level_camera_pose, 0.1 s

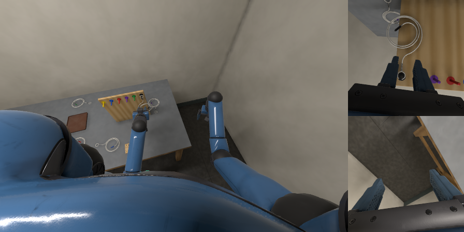R 225 712 420, 0 100 0, -98 0 20, 94. L -220 660 467, -17 50 85, -99 -9 -15, 32. Base. Camera 894, 0 85 53, 100 0 0
R556678355500600500402500520094 L445665367483550585401491485032 B500500500

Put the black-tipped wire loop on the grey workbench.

B495516484
